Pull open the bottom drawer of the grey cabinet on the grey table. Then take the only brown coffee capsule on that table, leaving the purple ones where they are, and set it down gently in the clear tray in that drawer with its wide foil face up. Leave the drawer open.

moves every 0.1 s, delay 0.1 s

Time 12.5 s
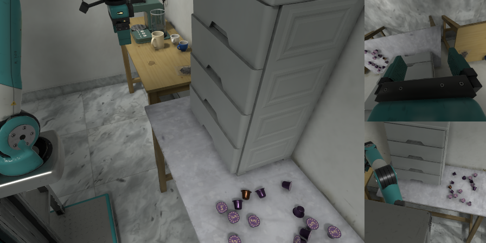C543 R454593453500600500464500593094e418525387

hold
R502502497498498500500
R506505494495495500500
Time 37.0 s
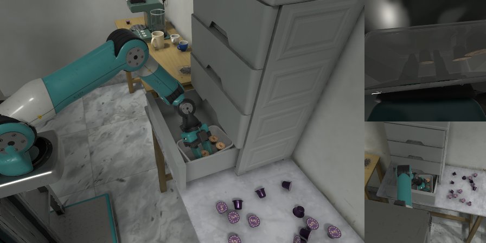C543 R527683397538582456576500565036e469579404

R500500500500500500510
hold
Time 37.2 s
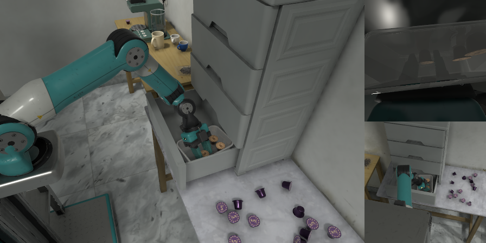C543 R527683397538582456576500565046e469579404

hold
hold
R500494500
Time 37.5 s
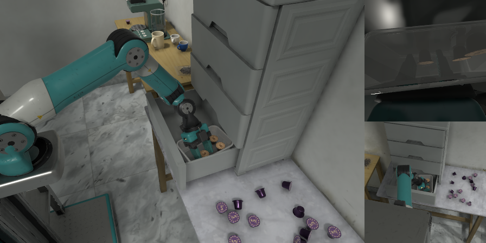C543 R527683397538582456576500565046e469579404

R500483500
R500472500
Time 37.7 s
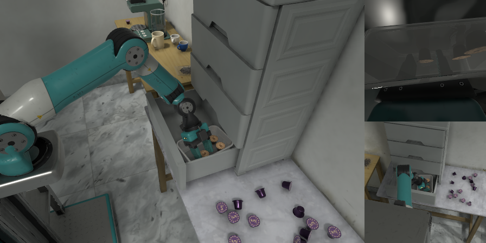C543 R527681397538582456576500565046e468579404

R500465500
R496463499
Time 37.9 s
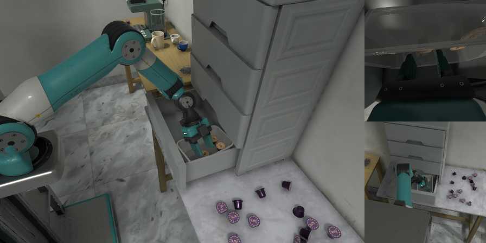C543 R527672397538582456576500565046e466571402

R490462496
R487459495500500500540
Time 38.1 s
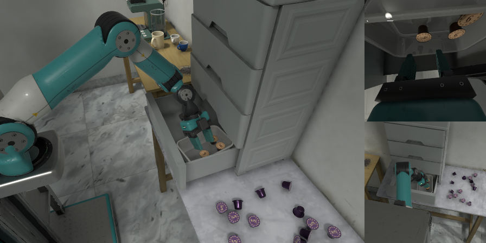C543 R525666396538582456576500565046e465567402

R488457495500500500540
R490462496500500501538
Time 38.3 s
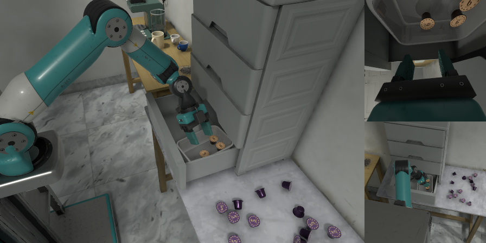C543 R522657395538582457576500566067e461559399

R492470497
R495482499
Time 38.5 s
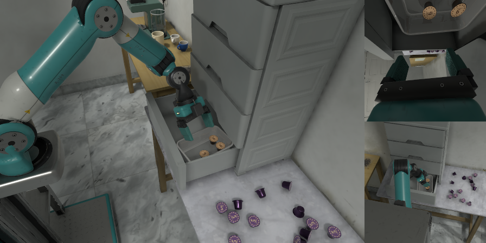C543 R520648394537582457575500566086e457552397

R498493499
hold
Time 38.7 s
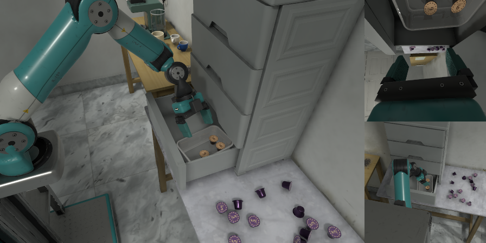C543 R519645394537582457575500566089e455549396

hold
hold
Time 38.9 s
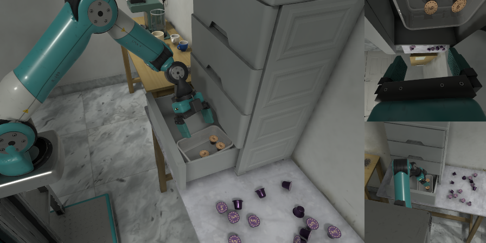C543 R519645394537582457576500566094e455549396

hold
hold
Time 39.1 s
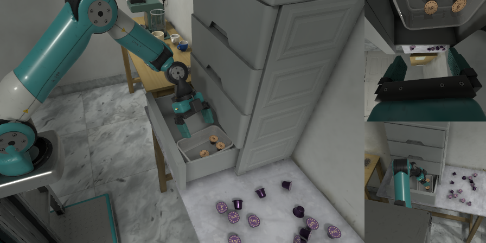C543 R520645394537582457576500566094e455549396

hold
hold
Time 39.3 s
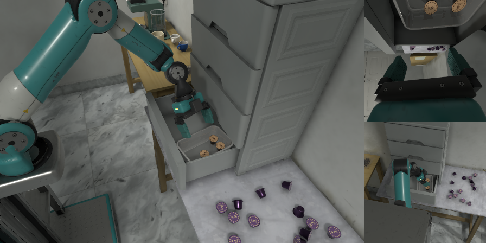C543 R520645394537582457576500565094e455549396

hold
hold
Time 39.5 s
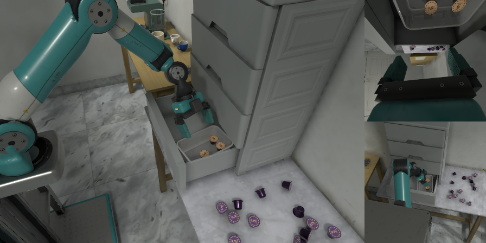C543 R520645394537582457576500565094e455549396

done
